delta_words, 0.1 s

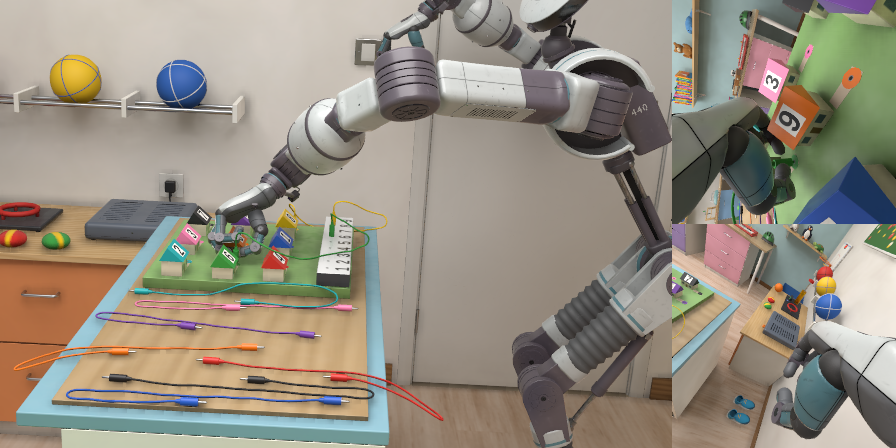R 197 287 2584, 0 100 -1, -99 1 10, 8, tips 24 38 133, 27 78 136, 8 54 93. L -196 633 1857, -2 79 -61, 100 0 -3, 6, tips 24 -39 134, 27 -77 135, 9 -53 88. Base. Camera 688, 1 28 96, 100 -5 0

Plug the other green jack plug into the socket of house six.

R right 0 close 1t500501499i500500500m500500499 L up 1 close 1t500499500i500500500m500499504 B500500500
